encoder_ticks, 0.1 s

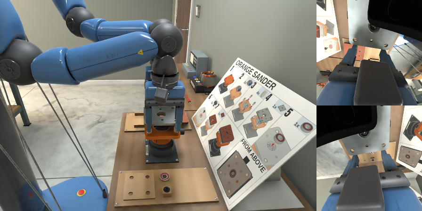R joints 1 10 95 -1 -105 -88, 495 -224 136, 0 -1 -100, 100 -4 0, 68. L joints -37 28 67 -1 -97 -56, 500 -92 135, -1 3 -100, -100 4 1, 68. Torso joints 831. Base. Camera 424 -671 443, 11 87 -47, 99 -11 2
2056,2158,3128,2040,858,1043,68,1632,2372,2809,2038,949,1410,68,831,0,0,2048

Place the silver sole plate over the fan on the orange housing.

2057,2160,3123,2049,862,1043,68,1628,2377,2802,2048,965,1416,68,831,0,0,2048
